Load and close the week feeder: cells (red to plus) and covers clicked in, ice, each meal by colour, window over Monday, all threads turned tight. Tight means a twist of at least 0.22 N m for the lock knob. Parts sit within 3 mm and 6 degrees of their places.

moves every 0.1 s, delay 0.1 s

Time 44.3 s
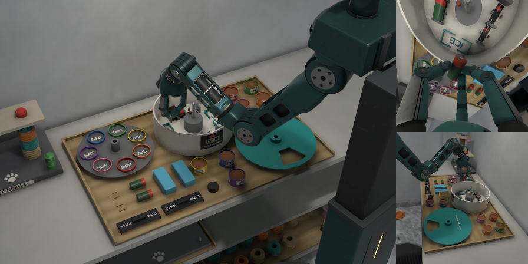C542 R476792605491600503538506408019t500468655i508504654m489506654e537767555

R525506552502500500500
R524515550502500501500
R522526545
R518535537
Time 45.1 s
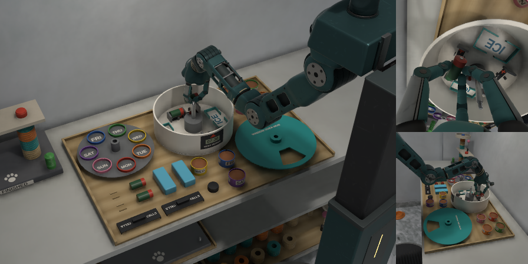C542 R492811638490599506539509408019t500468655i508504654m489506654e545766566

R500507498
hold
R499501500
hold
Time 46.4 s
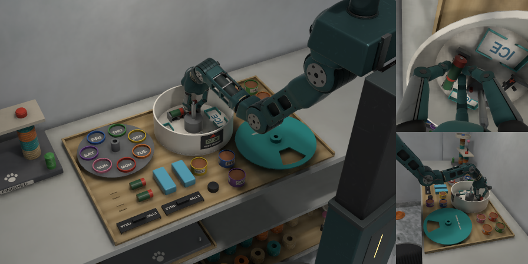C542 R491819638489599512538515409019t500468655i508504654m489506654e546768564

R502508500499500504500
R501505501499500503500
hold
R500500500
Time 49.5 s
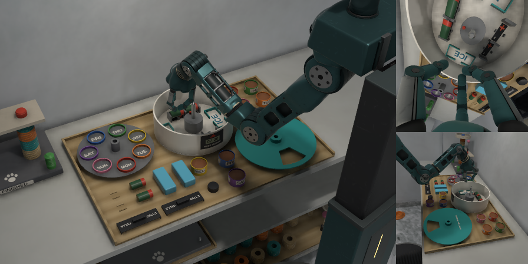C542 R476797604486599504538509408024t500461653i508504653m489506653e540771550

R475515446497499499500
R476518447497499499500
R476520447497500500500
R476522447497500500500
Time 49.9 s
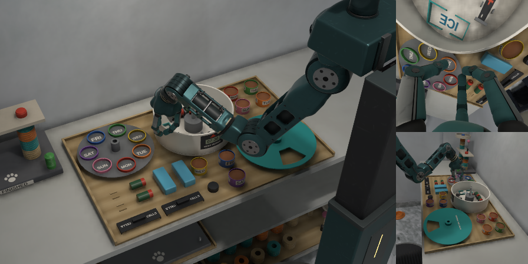C542 R467803583487599500539505408024t500461653i508504653m489506653e537772542

R476523448497499500500
R477522450496499500500
R479520455
R484514466498500500500
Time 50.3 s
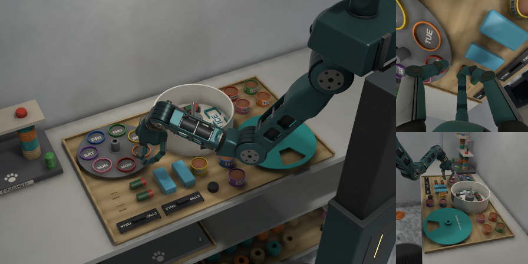C542 R456813560487599495539501408024t500461653i508504653m489506653e534771534

R491509479
R496505490
R499504498499500500500
hold
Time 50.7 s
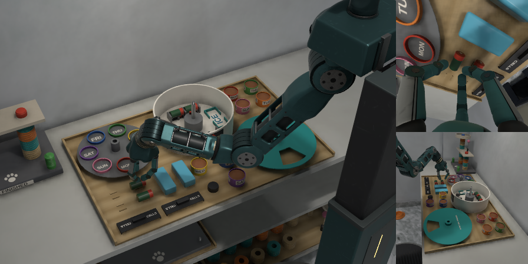C542 R451818549488599494539499408024t500461653i508504653m489506653e530769530

R500502501
R500501500
hold
hold
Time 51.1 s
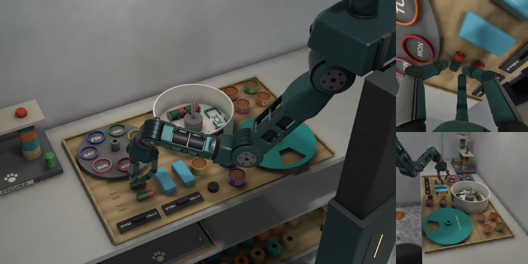C542 R451819550488599493539499408024t500461653i508504653m489506653e530769530

R500508499
R500516498
R500518498
R500516499
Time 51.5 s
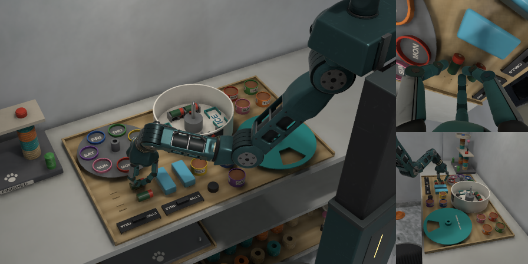C542 R451824549488599493539498408024t500461653i508504653m489506653e531770530

R500511501
R499505502
hold
R500500500
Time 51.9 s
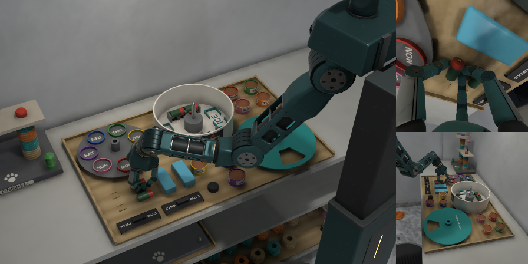C542 R451827549488599493539498408024t500461653i508504653m489506653e531770530

hold
hold
Rt500510500
Rt500508501
Rt500509501
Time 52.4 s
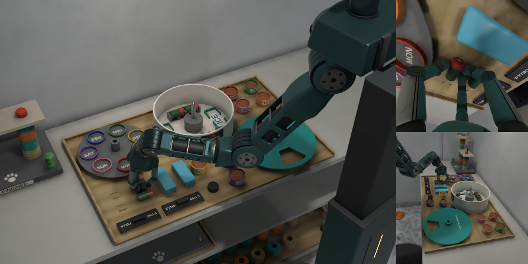C542 R451827549488599493539499408021t500465653i508504653m489506653e531770530

Rt500509500i499499499
Rt500511499
Ri498499498m500500499
Ri497498498m501500499
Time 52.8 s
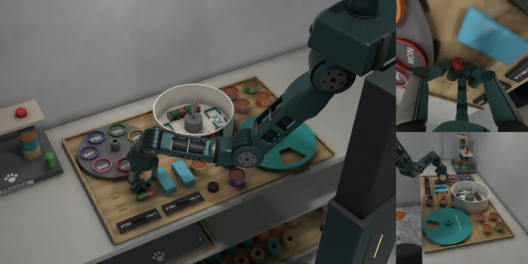C542 R451827549487599493539499408020t500468655i508505653m489506653e531770530

Ri496498498
Ri495497498m502499499
hold
R501501499500500500500
hold
R500500499
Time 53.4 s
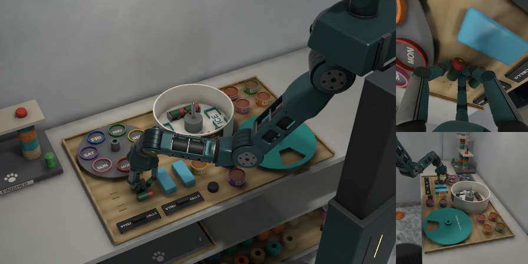C542 R451827549487599494539499408019t500468655i507504653m490506652e531770530

R500494499
R502487501
R506481507
R513478515
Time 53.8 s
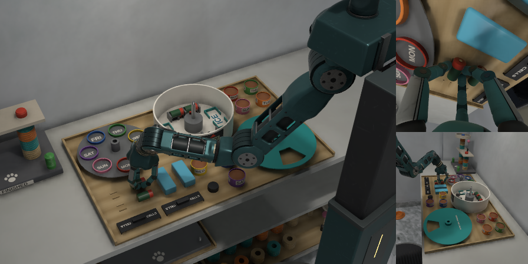C542 R452823550487599493539499408019t500468655i508504653m490506652e532770531

R523476526499500500500
R531474534499500499500
R534472537499500499500
R534472538499500499500
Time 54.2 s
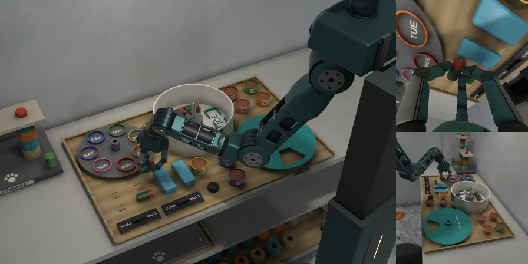C542 R462812561488599493539498408019t500468655i508504653m490506652e539774536

R535473539499500499500
R535474539499500499500
R535478538
R535484538499500499500
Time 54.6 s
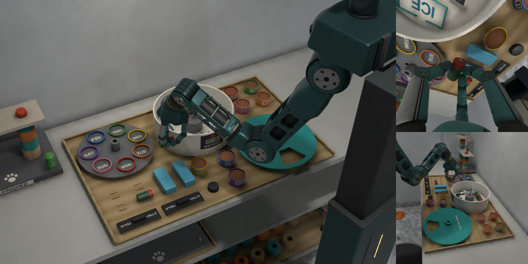C542 R478801578488599491539496408019t500468655i508504653m490506652e544775543

R534497537
R533511536499500499500
R528524532
R522532525
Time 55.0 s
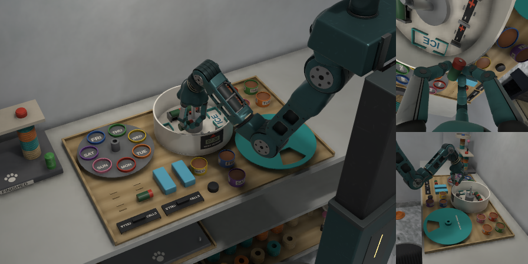C542 R493802594489599489539494408019t500468655i508504653m490506652e551776547

R513529514
R505521505
R500511500
R500505499
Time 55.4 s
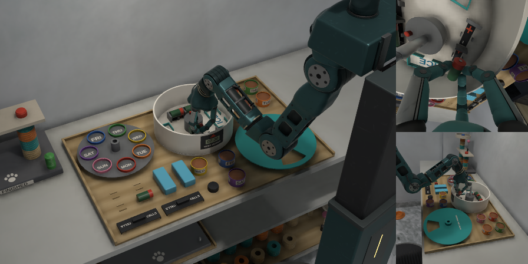C542 R497812599490599489539494408019t500468655i508504653m490506652e555778547

R500503500
hold
R500500500
hold
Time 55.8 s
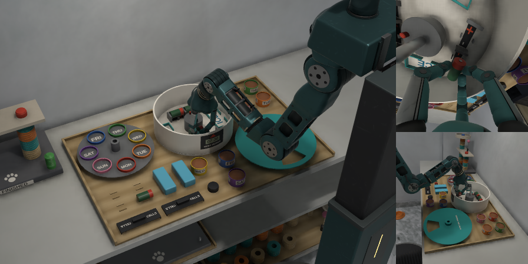C542 R497814599490599489539494408019t500468655i508504653m490506652e555778546

hold
R499502499502501498500
R498506499504502497500
R499509499
R500511500
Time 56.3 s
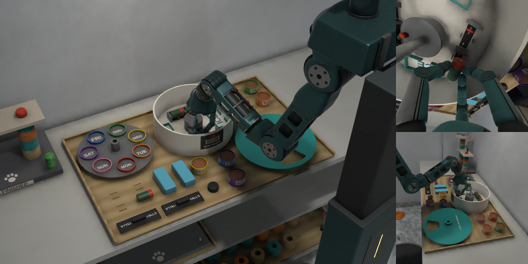C542 R497816599492599493537496407019t500468655i508504653m490506652e555778545

R501512500500500501500
R501511501499500502500
R501508501498500503500
R501505501499500503500
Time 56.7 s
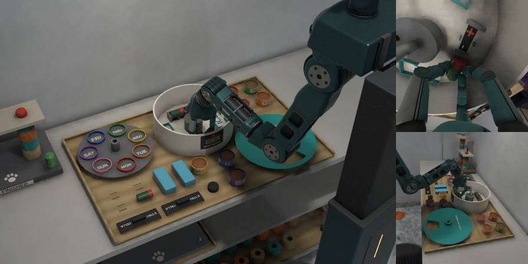C542 R497820599490599492537496407019t500468655i508504653m490506652e557779544

R501503500499500502500
hold
hold
Rt500491499i500500499m500500501
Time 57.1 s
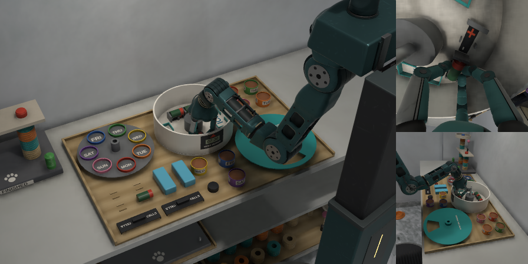C542 R497822599488599491537496407019t500468655i507504653m490506652e557779544

Rt500493498i499500499
Rm499500501
Rt500490499
Rt500492500
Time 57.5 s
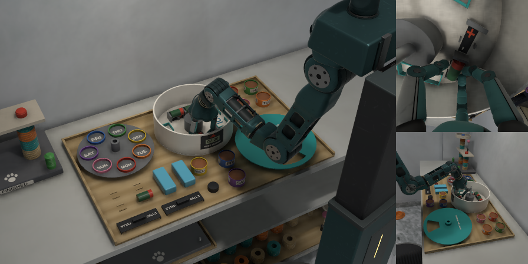C542 R497821599488599491537496407024t500461654i507504652m489506653e558779544

Rt500495501i499499501
Rm500500499
Rt500500502
Rt500500501
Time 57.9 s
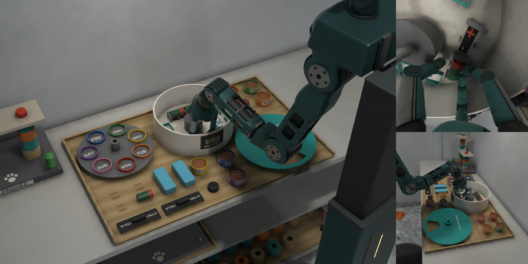C542 R497821599488599491537496407028t500454655i507504653m490506652e558779544

Ri499500499
Rt500500499i500500498
Ri502501499
Ri502501499
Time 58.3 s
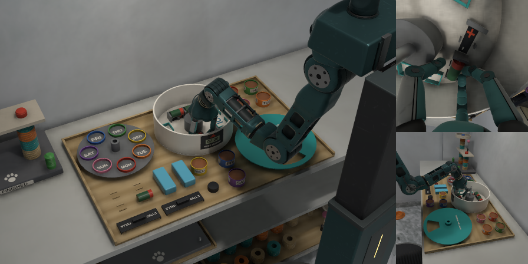C542 R497821599488599491537496407028t500454655i507504652m489506652e558779544

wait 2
R500499499i499499501
R501495498
R501489498t500501500
R499478498t500504499
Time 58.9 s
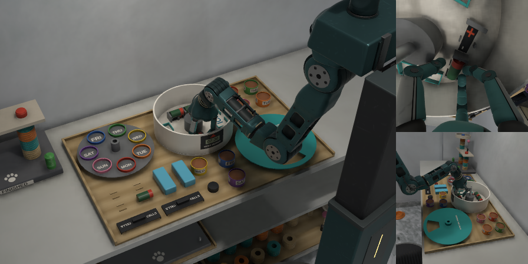C542 R498820599488599491537496407028t500455654i508505653m489506652e557779544

R496463496t500505499
R493459489501500499500t500505499
R487466480502499497500t500503499
R480478469502498496500
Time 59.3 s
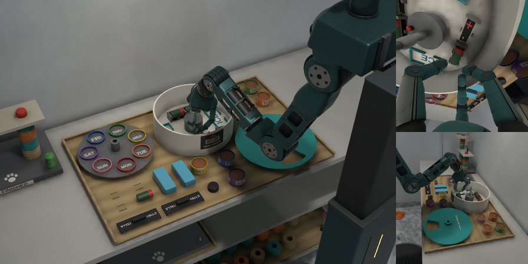C542 R495805595489599492537497407025t500460653i507504653m489506652e552777545

R472490459503498495500
R468500452503498494500
R468509450503497494500
R468515451503497495500
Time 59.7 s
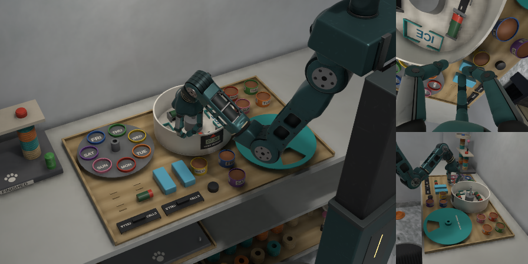C542 R483802577497600496540498408024t500461653i507504653m489506652e544776538

R468518452503498495500
R469518452503498495500
R469519453503497495500
R469519453503497495500
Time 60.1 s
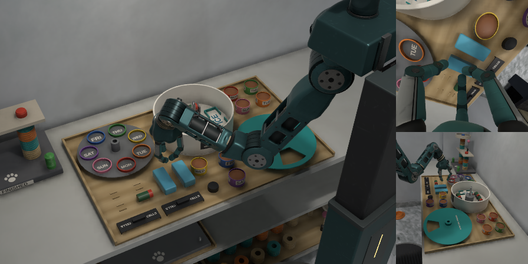C542 R470810556505600502544499410024t500461653i507504653m489506652e535772530

R471518455503498496500
R476515463502498497500
R484511475501499497500
R491506486
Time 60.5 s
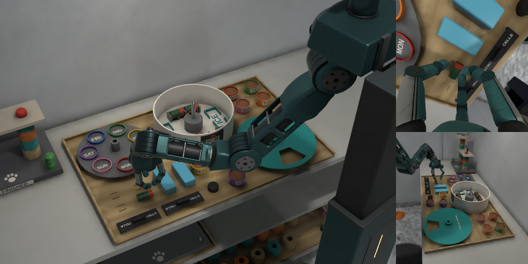C542 R458817539512599506547500412024t500461653i507504653m489506652e524765523

R497504495500500500500
R500503500
R501502501
hold
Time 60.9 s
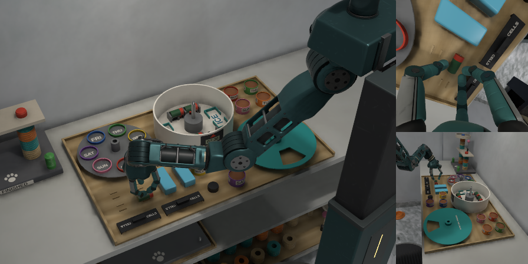C542 R457819537513599507547500411024t500461653i507504653m489506652e523764522

R500501500
hold
hold
hold
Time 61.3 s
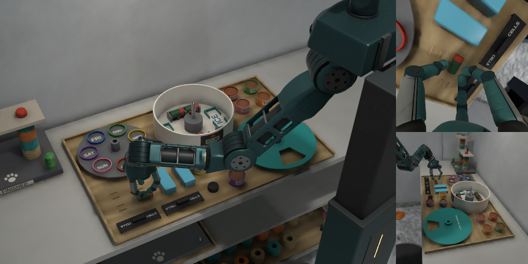C542 R457819537512599506546500411024t500461653i507504653m489506652e524765522

Ri503502500m502499501
hold
Rm502499500
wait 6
R500508499
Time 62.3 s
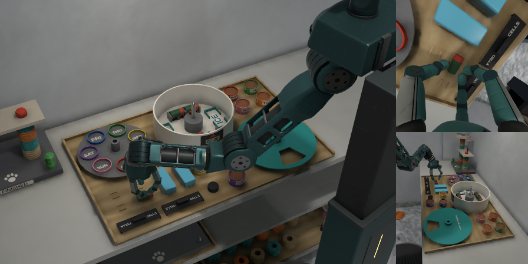C542 R457819537512599506546500411025t500461653i510506653m492505652e524765522

R500516498
R500518499
R500515500
R500510501
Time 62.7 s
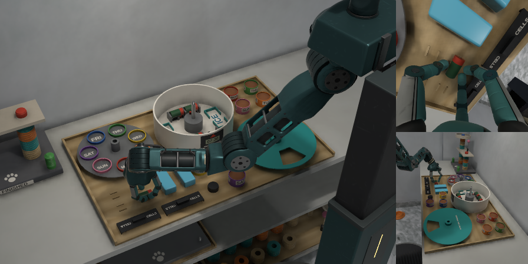C542 R457825536513599507547500411025t500461653i510506653m492505652e523764522

R500506501
hold
hold
hold
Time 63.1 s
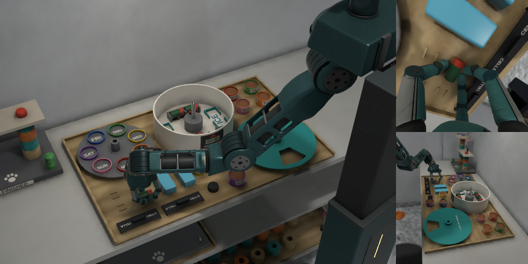C542 R457827536512599506546500411025t500461653i510506653m492505652e523764522

Rt500508501
hold
Rt500509500
R500500500t500510499
